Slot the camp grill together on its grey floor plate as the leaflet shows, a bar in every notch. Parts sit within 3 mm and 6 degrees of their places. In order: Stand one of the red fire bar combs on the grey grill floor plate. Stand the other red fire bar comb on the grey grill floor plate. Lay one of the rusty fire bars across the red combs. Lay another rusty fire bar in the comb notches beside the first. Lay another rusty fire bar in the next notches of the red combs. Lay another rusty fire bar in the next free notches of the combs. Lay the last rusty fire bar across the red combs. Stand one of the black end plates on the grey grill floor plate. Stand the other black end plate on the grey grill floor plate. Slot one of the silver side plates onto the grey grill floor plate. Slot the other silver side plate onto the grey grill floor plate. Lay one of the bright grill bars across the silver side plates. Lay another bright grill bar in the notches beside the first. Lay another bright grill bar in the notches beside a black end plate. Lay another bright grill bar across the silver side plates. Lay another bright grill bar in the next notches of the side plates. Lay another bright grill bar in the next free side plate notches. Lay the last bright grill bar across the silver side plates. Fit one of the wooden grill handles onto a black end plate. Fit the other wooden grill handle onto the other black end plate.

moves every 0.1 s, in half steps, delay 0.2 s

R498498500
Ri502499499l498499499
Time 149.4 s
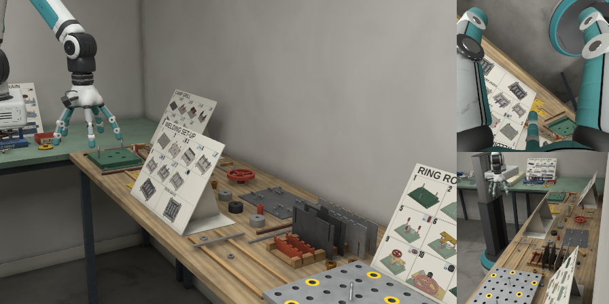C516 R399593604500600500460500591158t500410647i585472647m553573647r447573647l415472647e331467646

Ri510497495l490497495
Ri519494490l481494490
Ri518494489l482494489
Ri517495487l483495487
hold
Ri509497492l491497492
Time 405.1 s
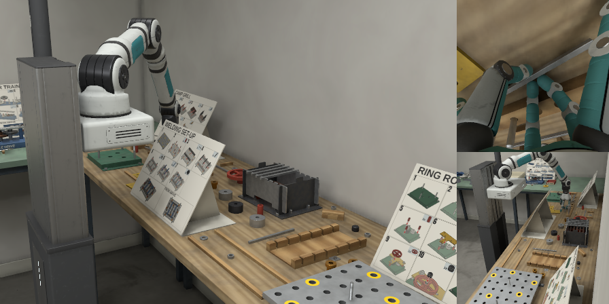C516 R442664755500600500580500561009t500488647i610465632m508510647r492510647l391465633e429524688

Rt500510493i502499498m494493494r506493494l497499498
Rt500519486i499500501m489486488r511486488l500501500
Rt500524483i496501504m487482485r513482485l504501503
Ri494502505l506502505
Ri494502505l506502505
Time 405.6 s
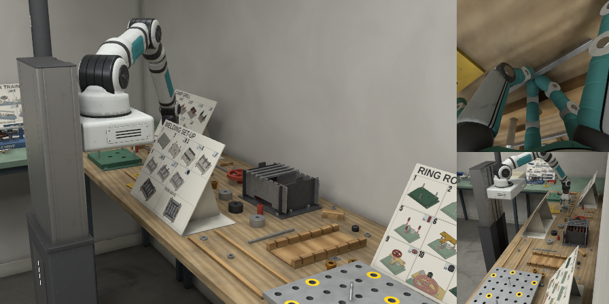C516 R442664755500600500580500561004t500490645i609465633m506508646r494508646l391465633e429524688

R499500496t500521485i494502504l506502505
Rm488485487r511485487l506502504
Ri497501502r512485487l504501502
R499500496i495502503m488484487
R499496496i494502503l504501502
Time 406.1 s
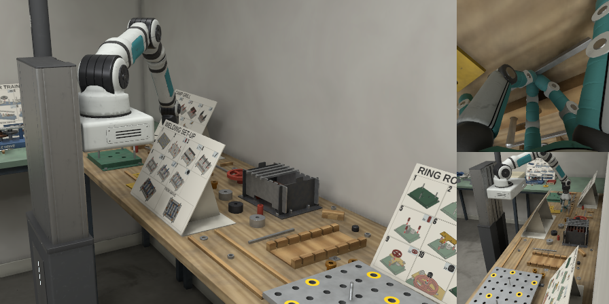C516 R442664755500600500580500561000t500495643i600468640m506507645r494507645l401468640e429524688

R499490496l506502504
R499482494i496501502l507502504
R499466496i495501502
R500448498l502501501
R500428498l502501500
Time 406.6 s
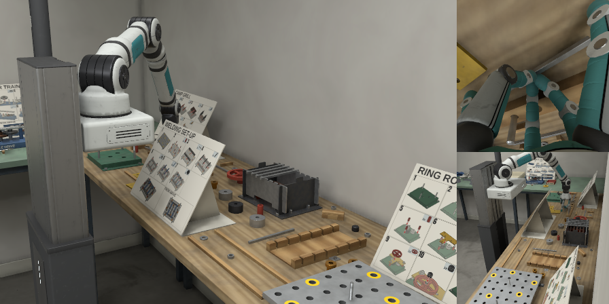C516 R442660754500600500580500561000t500495643i592470644m506506645r494506645l408470644e429521687

R499408496
R510400487500496500500l502501501
R527404474500490500500
R547422458498482502500
R566448445498474502500
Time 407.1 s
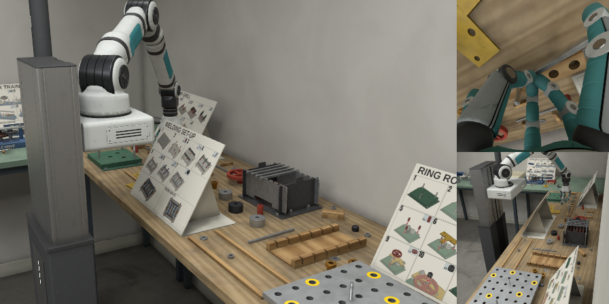C516 R443640753500600500578500562000t500495643i589471645m506506645r494506645l410471645e429504679

R578470434496468502500
R582484431496466501500
R580492429498468500500
R580494429498468500500
R582494429498466500500
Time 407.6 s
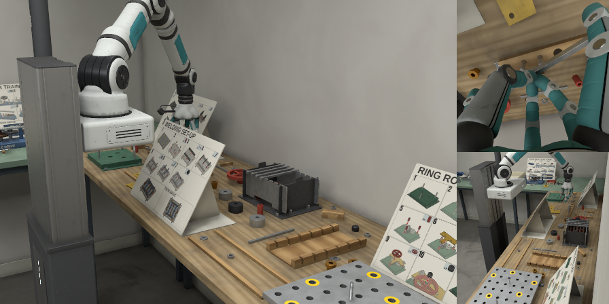C516 R464630735498600498556502582000t500495643i589471645m506506645r494506645l411471645e439494669

R582494429496466501500
R582494429496466501500
R580494429498468500500
R580494431498468500500
R580492431498466498500
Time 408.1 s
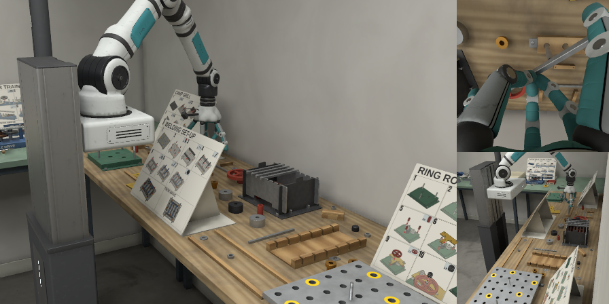C516 R484629718498600496531505595000t500495643i589471645m506506645r494506645l411471645e450491660

R582494429498466498500
R582494429498466498500
R582494429496466499500
R580492431496468499500
R580494431498468500500
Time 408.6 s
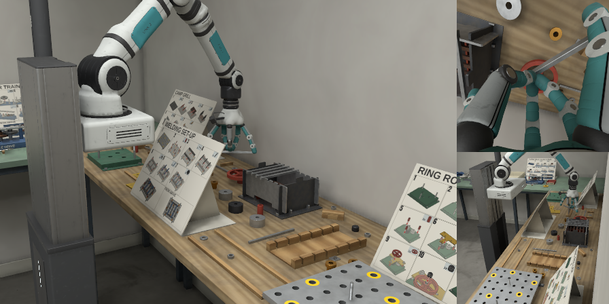C516 R509628697500600493496507600000t500495643i589471645m506506645r494506645l411471645e460490652

R582494429498466498500
R582494429498466498500
R580494429498468498500
R580494429498468498500
R580494429498466498500
